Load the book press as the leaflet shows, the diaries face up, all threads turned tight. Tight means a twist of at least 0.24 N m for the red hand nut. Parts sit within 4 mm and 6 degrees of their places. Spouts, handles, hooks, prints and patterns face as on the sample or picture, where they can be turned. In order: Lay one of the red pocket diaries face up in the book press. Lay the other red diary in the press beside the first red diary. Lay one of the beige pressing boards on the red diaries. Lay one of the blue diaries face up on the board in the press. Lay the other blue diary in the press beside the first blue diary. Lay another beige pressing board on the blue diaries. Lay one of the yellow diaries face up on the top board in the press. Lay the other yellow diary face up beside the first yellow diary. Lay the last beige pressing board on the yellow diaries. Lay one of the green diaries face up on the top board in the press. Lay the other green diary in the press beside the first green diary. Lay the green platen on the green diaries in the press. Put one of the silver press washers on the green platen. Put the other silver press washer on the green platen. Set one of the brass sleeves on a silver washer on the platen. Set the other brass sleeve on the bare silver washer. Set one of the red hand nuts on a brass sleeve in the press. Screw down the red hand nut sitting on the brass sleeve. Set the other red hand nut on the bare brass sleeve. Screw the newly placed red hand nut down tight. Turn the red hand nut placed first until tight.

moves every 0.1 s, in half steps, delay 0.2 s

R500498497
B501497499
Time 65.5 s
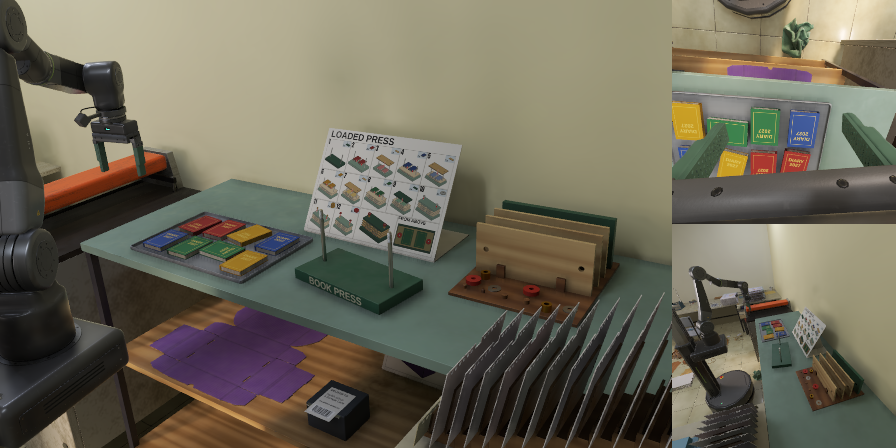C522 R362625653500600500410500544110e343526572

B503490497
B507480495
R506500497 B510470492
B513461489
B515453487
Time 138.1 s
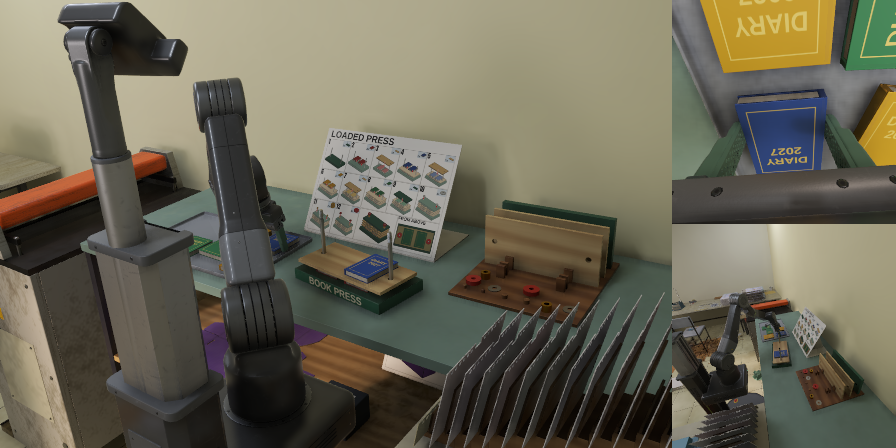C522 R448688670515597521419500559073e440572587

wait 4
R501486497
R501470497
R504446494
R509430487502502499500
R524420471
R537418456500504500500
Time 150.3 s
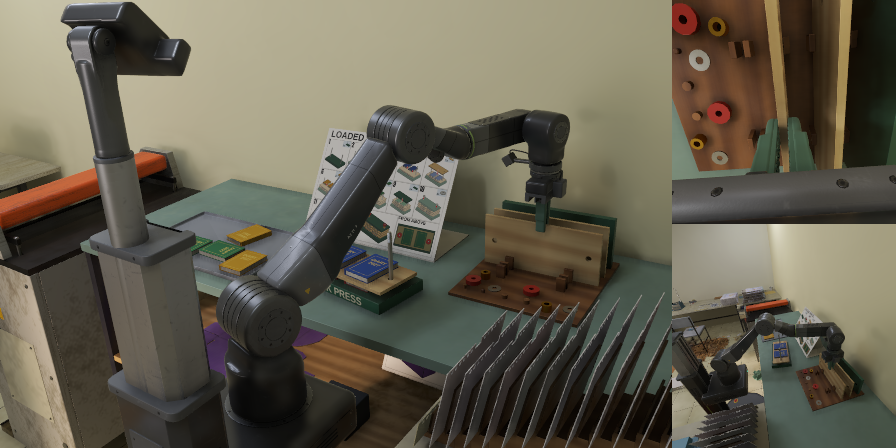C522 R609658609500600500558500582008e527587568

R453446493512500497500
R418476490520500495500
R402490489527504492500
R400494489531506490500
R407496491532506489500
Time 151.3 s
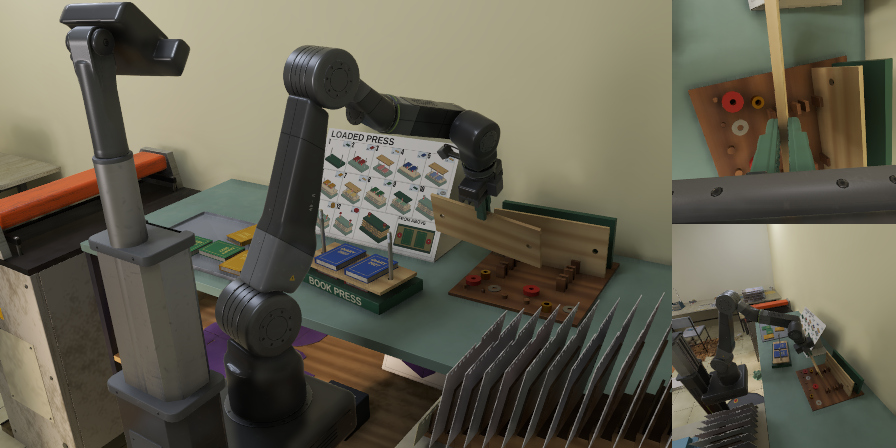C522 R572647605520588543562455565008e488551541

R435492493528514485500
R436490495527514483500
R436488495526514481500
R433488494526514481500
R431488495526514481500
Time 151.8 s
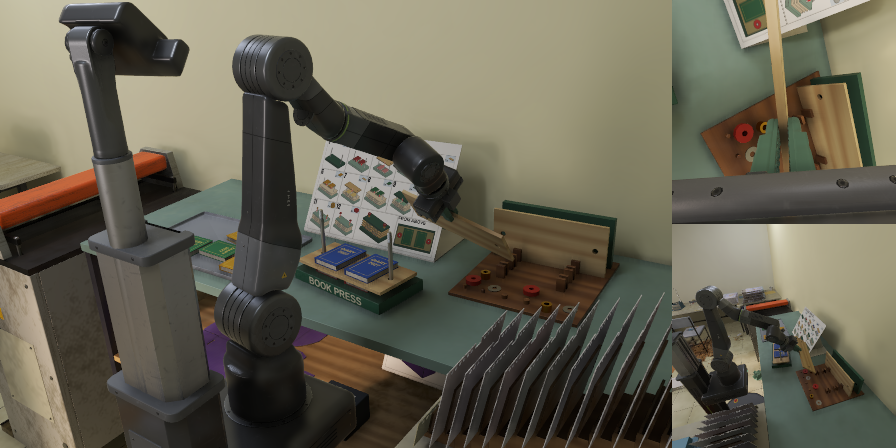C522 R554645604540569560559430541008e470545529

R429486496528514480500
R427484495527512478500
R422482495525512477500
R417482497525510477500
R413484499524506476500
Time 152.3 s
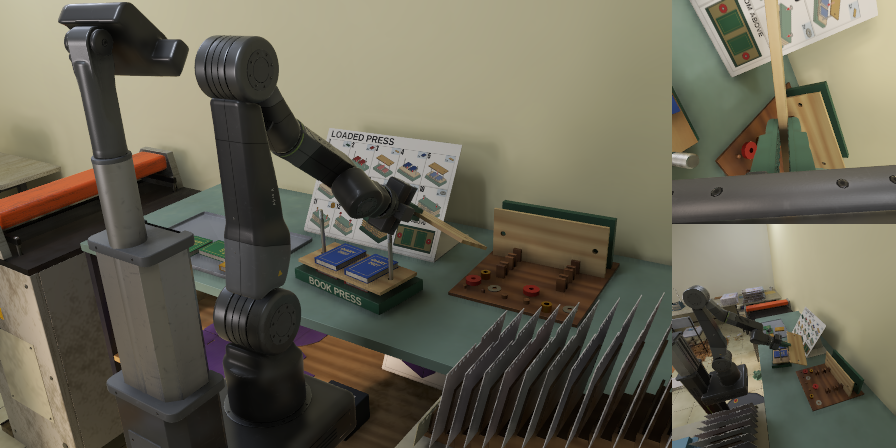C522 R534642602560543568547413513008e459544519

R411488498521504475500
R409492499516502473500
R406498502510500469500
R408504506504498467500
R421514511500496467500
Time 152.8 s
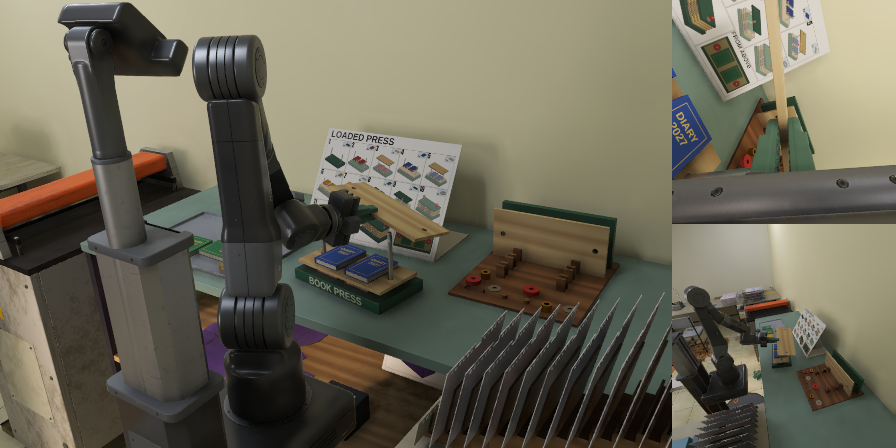C522 R509640601570514570523403497008e458544526

R440520513495498471500
R462518513495500480500
R480514509497500488500
R493508503499500494500
hold
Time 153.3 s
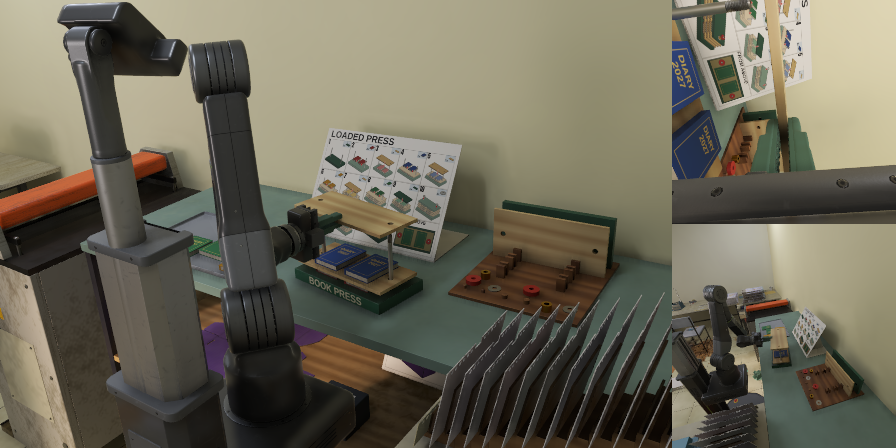C522 R494644603571501570502400500008e449549549

hold
hold
R502498499501500497500
R502500499
R503502501
R504504500
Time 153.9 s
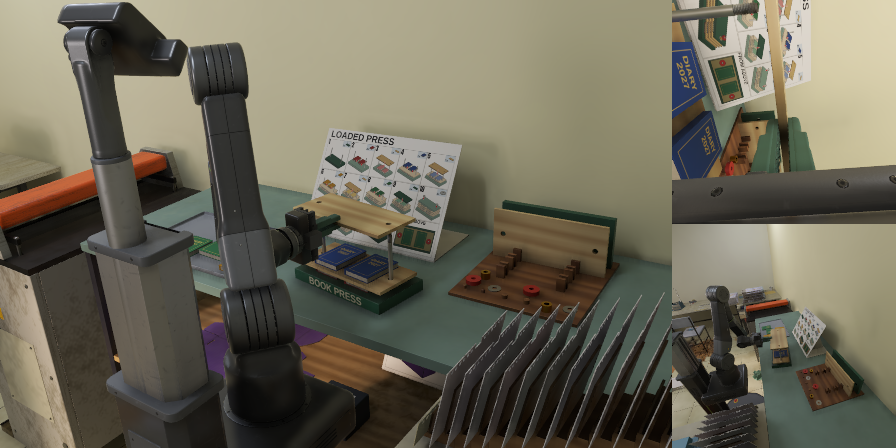C522 R494645604571500570500400500008e447551554

R504506500
R504506500500500500500
R504506500
R504508500
R504508500
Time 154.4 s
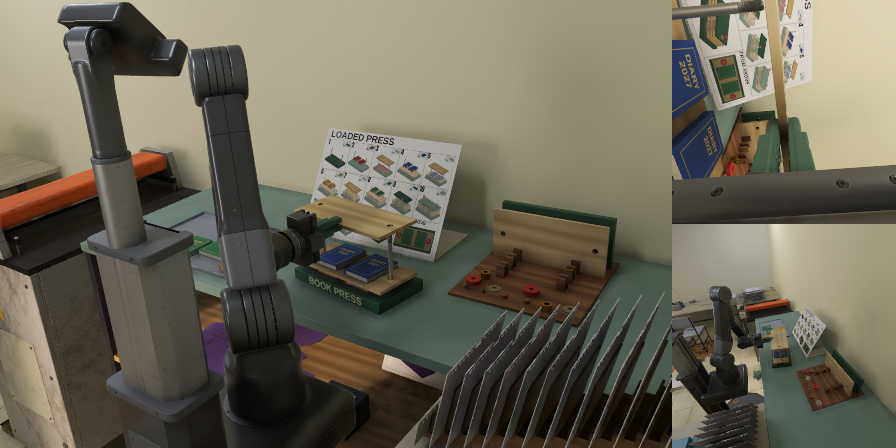C522 R495646604571500570500400500008e447553558

R502508499
R501510497
R502498499500500500500
hold
R501498497
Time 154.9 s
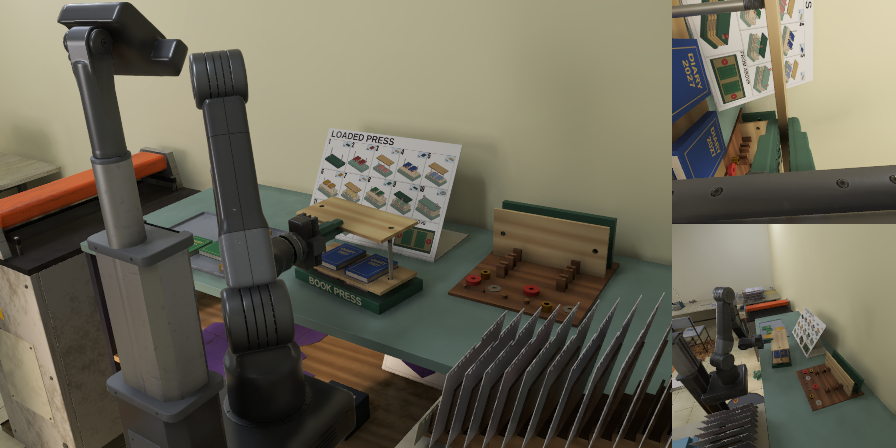C522 R495648604571498570498400498008e445555563

R499498498500500500500
hold
hold
R499492498500500500500
R499488498
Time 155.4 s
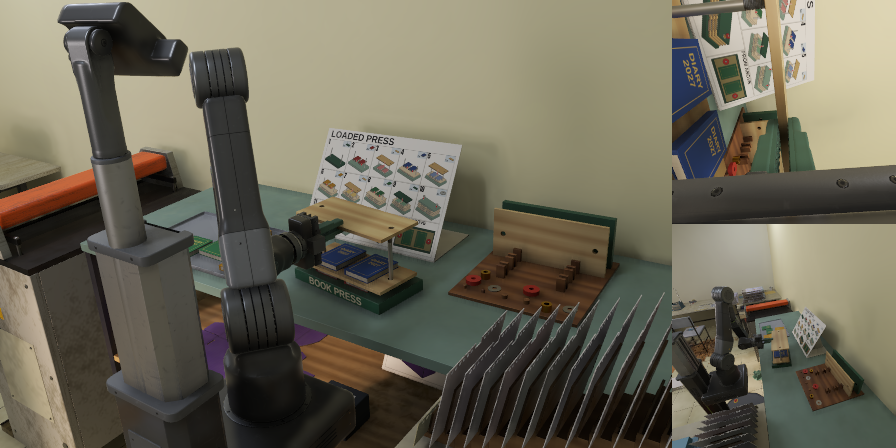C522 R495647604571499570500400500008e446554560

R501490497
hold
hold
hold
hold
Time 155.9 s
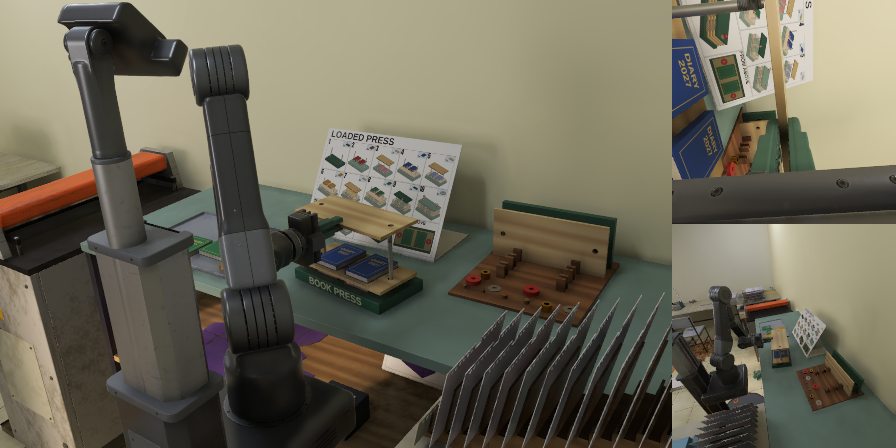C522 R495646604571500570500400500008e447552557

R502498499
R504498498
R504498498
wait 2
R500500500
R499504498
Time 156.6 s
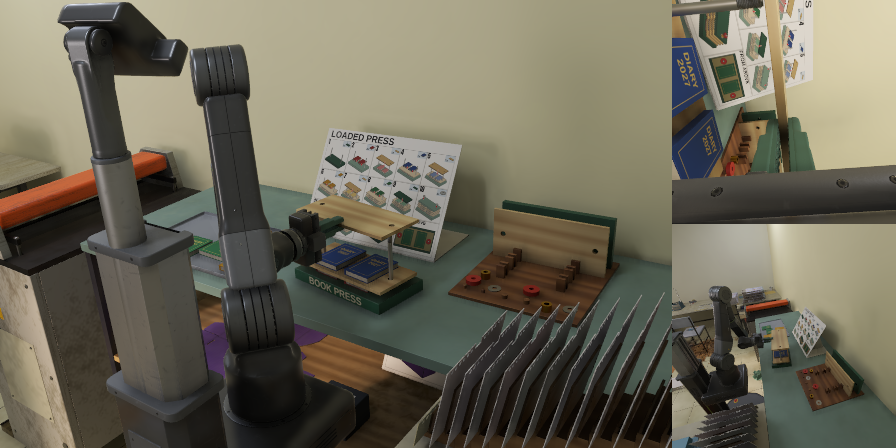C522 R496646604571500570500400500008e447552557

R499508498
R499510498
R499510498
R500510500
R502498499
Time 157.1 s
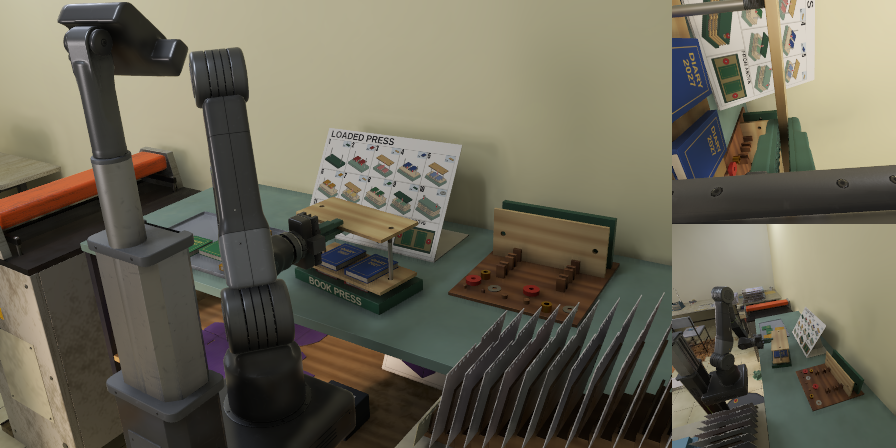C522 R495648604571498570499400499008e446555562

hold
hold
hold
hold
hold
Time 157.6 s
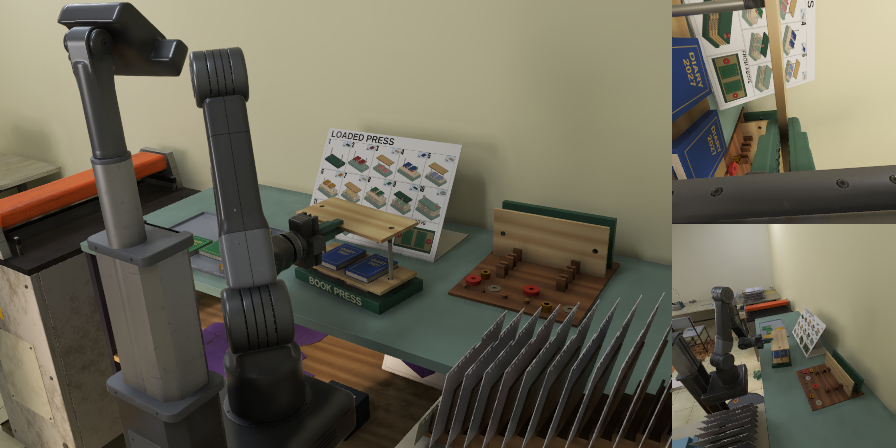C522 R495648604571500570500400500008e446554560

R499494498
R499488498
hold
R502494499
hold
hold
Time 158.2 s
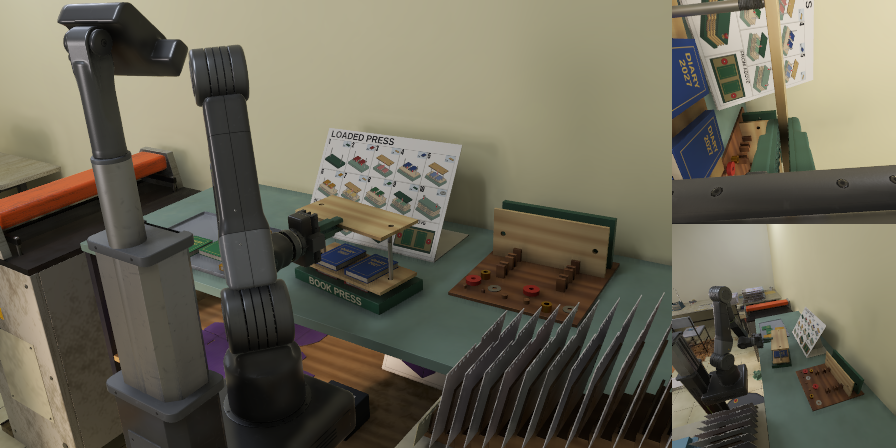C522 R495646604571500570500400500008e447552557

hold
R498502496
R498506496
R499510498
R501510497
R501510497
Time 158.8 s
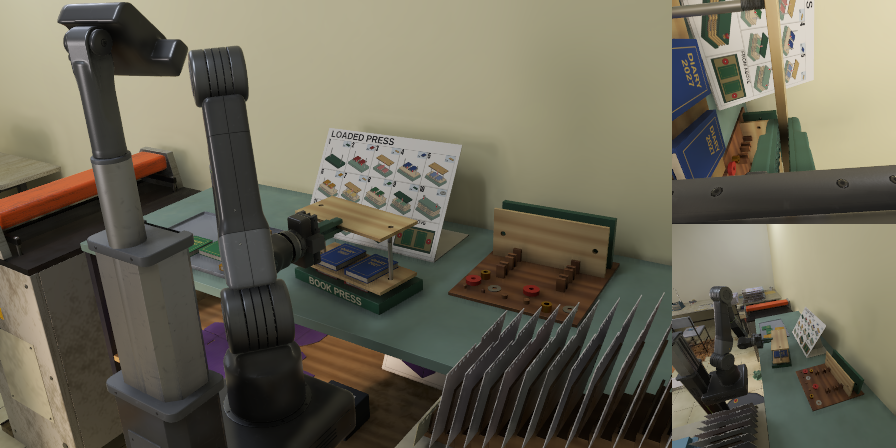C522 R495647604571500570500400500008e446554560

R502510499
R502508499
hold
hold
hold
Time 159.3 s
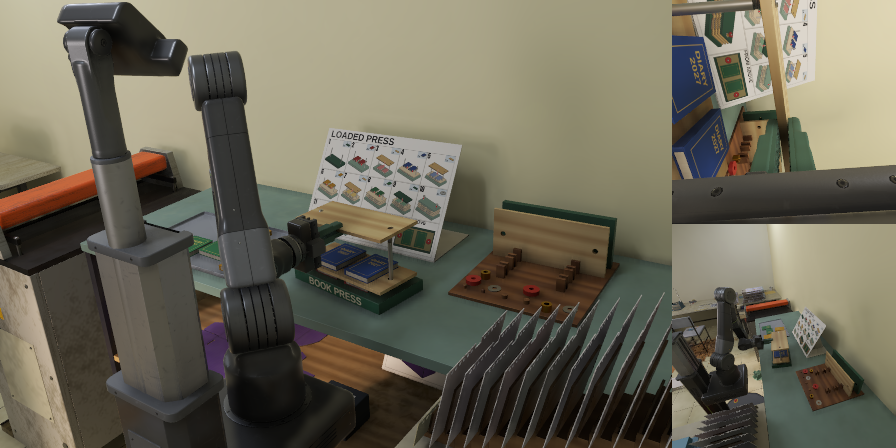C522 R495649604571499570498400500008e444556565

R502494499
R502488499
R501484497
R501482497
hold
hold
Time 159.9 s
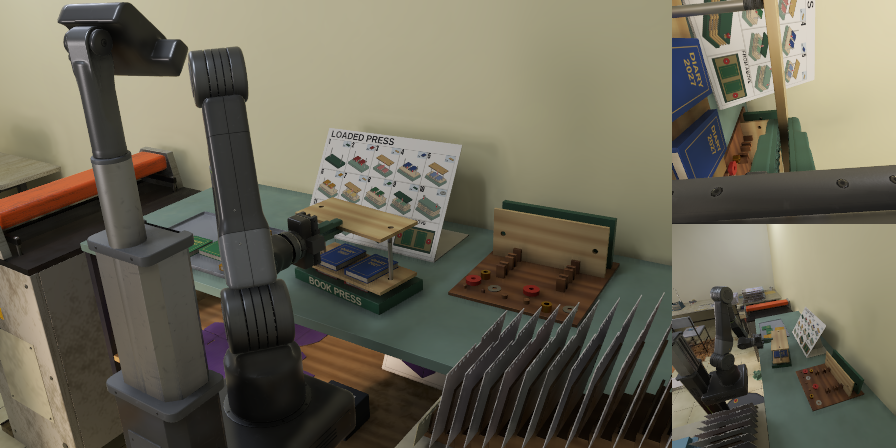C522 R495646604571500570500400500008e447552557

hold
hold
R503500501
R504504503
R504508503
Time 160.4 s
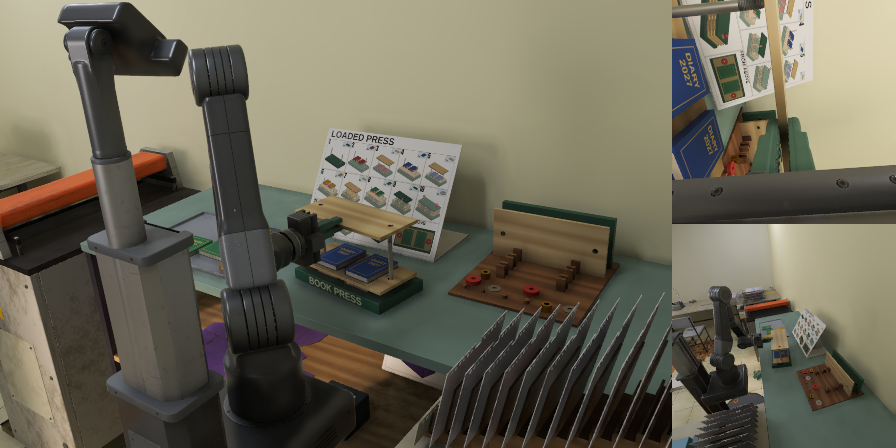C522 R495646604571500570500400500008e447552556

R503508501
R502506499
R501508497
R501510497
R502498499500500500500
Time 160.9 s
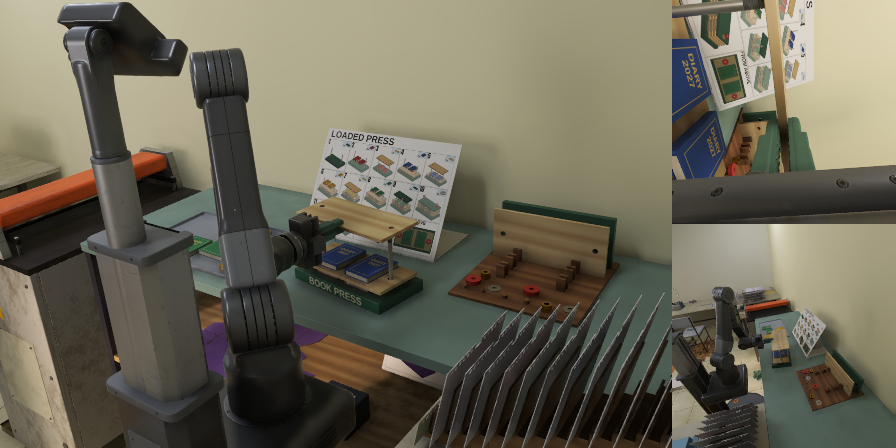C522 R496648604571498570499400499008e446555563

hold
R501498497499500503500
hold
hold
hold
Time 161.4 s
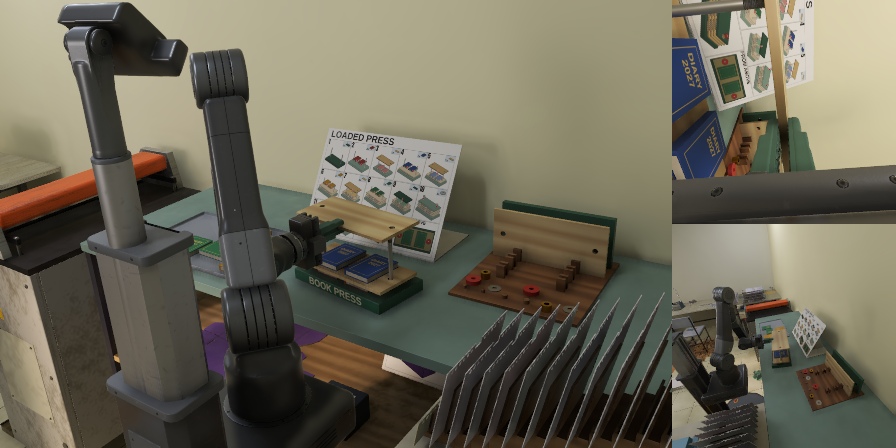C522 R496648604571499570499400499008e446554562

R500492500498500501500
R500486500
R501488497
hold
hold
hold
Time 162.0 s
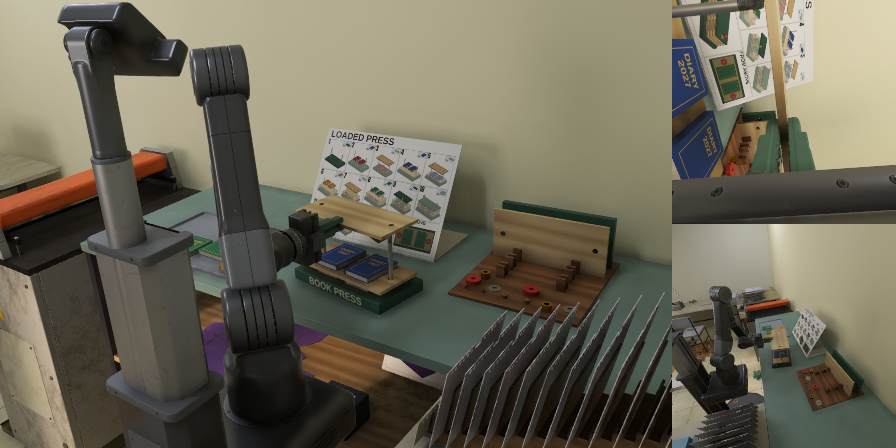C522 R496646604571500570500400500008e447552557

R499502498
R497506499
R497508499
R499508498
R501510497
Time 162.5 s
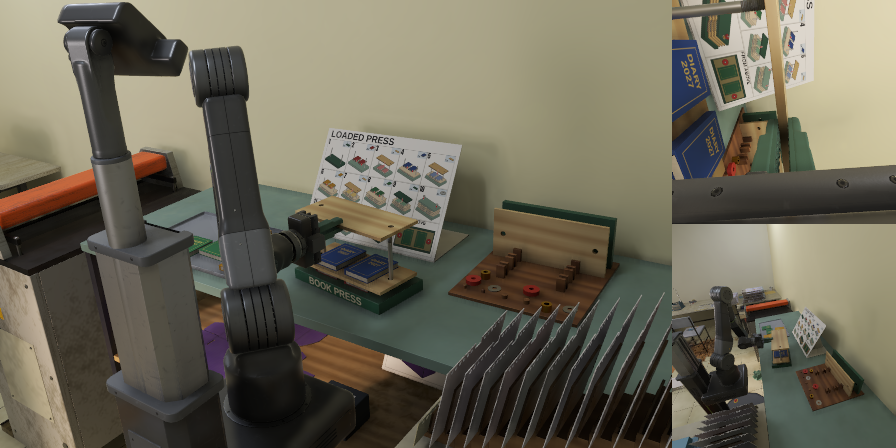C522 R495647604571500570500400500008e447553558

R501512497
R502498499500500500500
R502496499
R501498497499500503500
hold
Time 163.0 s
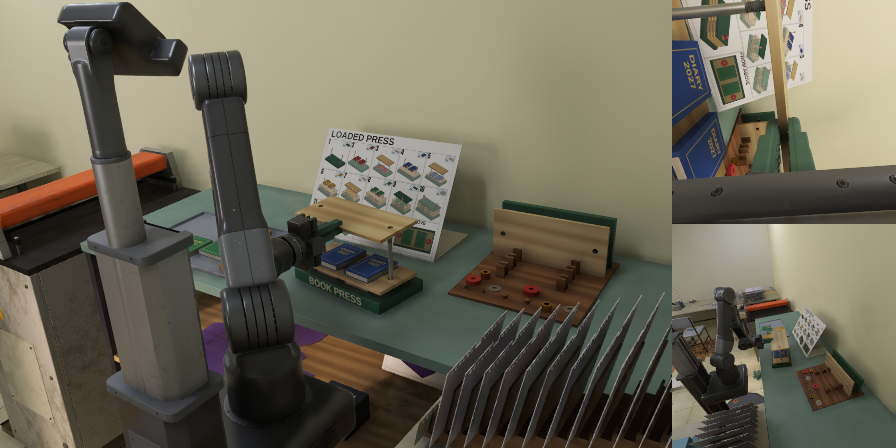C522 R495648604571498570499400499008e445555562

hold
hold
R502492499498502501500
R502486499
R501488497
hold
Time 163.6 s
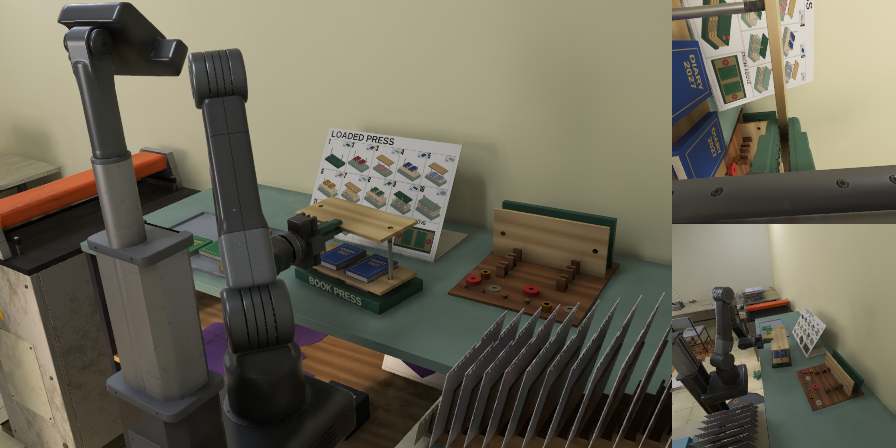C522 R495647605572500570500400500008e447553558

hold
hold
hold
R501502497
R503506496
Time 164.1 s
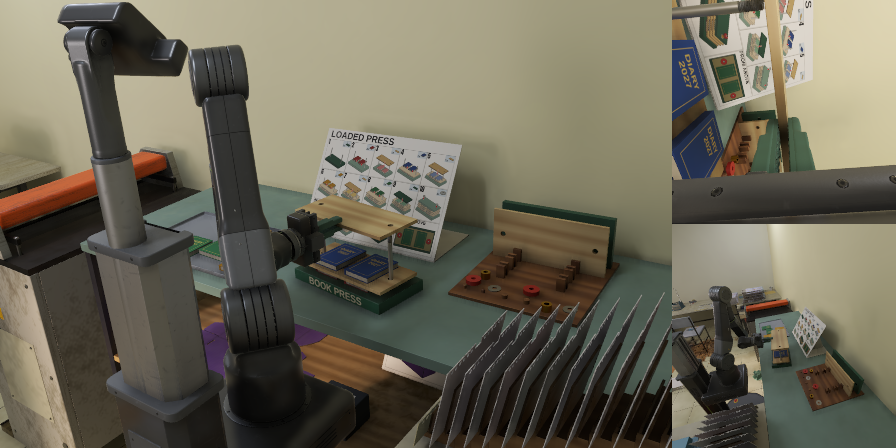C522 R495646604572500570500400500008e447552557

R503508496
R503508496
R501510497
R501512497
R502498499500500500500
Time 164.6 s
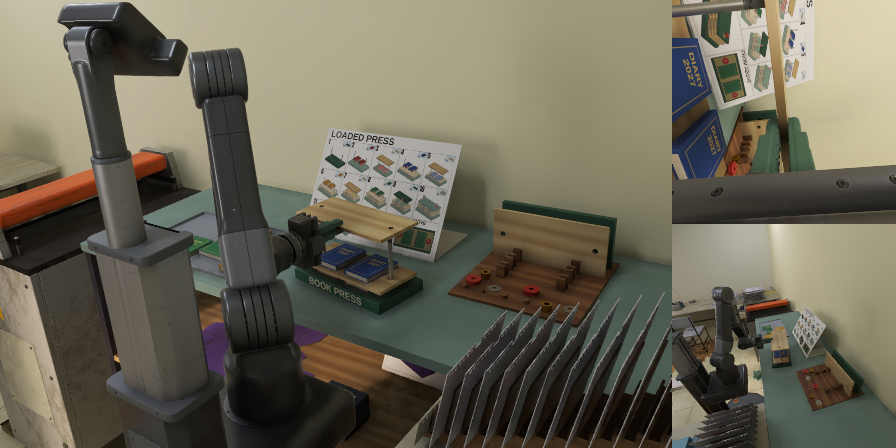C522 R495648604572498570498400498008e445555563

R502496499497500504500
hold
R501500497500500500500
hold
hold
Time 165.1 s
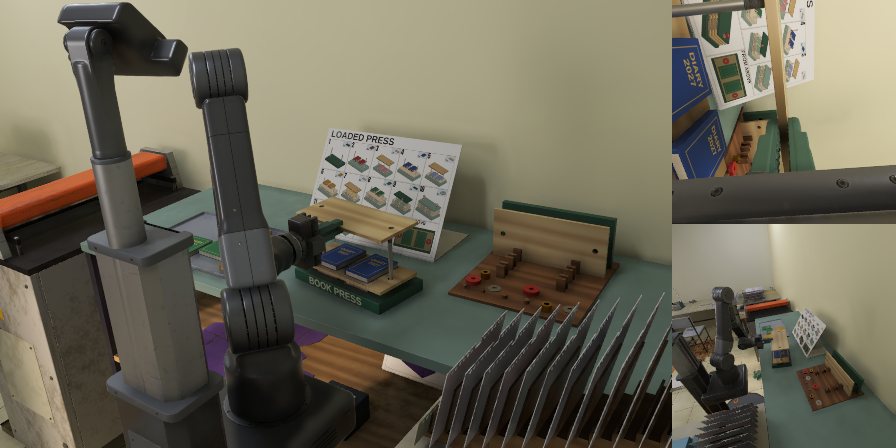C522 R495648604571499570499400499008e446554561

R501492497498500501500
R501486497
R503488496
hold
hold
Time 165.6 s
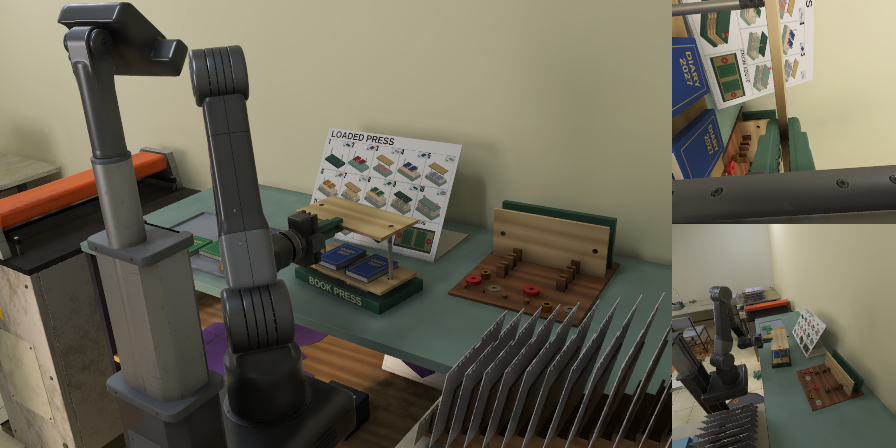C522 R495646604571500570500400500008e447552557

R500498500
hold
R497500499
R496502497
R496504497500502500500
R496506497
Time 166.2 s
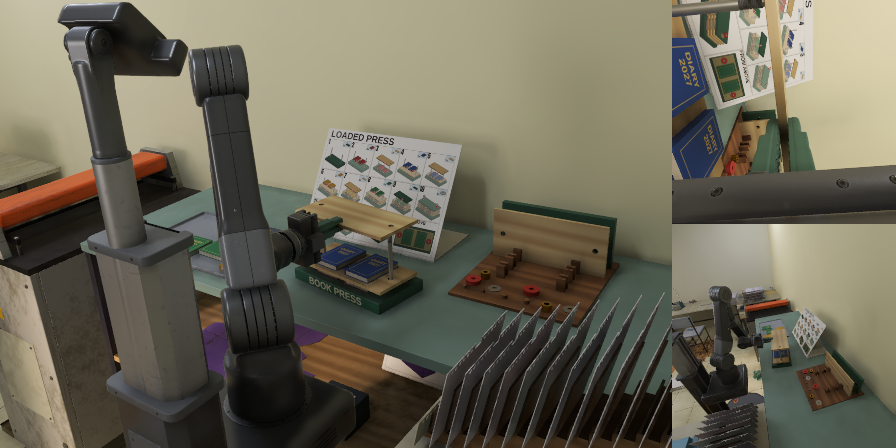C522 R495646604571500570500400500008e446552557

R496508497
R499508498
R502508499
R502506499
R501504497
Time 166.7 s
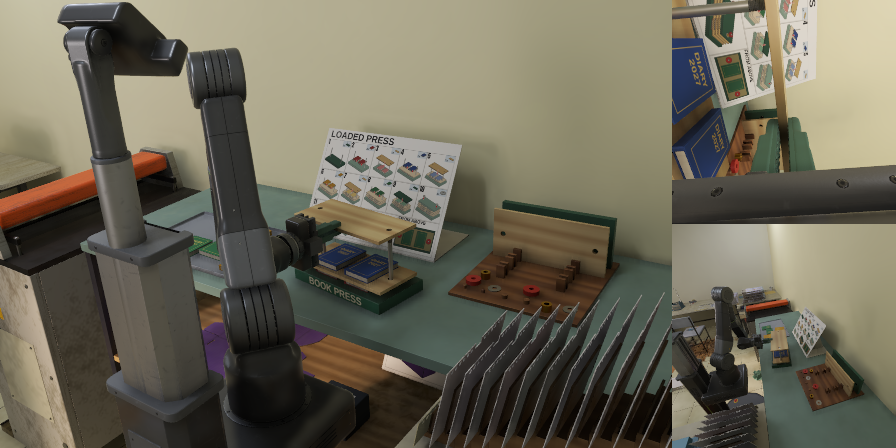C522 R494648604572500569500400501008e445554560

hold
hold
R500498500
R500500500
R502510499
R501522497
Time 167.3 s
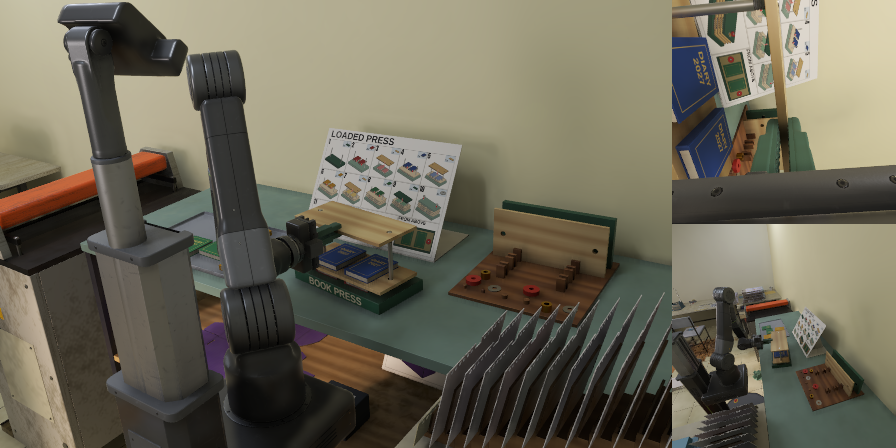C522 R494649604572500569500400500008e444555563

R500540500
R500554500
R500562500
R501560497
R501548497
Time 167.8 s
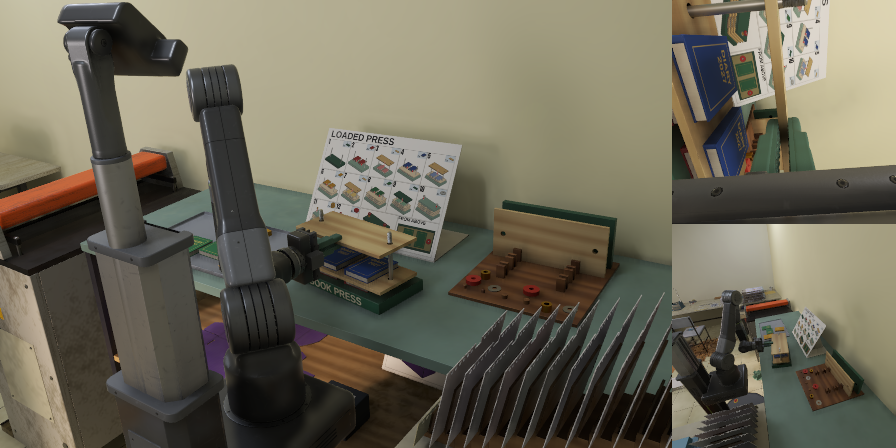C522 R494660604572500569500400500008e437571585

R502536499
R501528497
R501522497500500500510
R501512497500500500505
hold
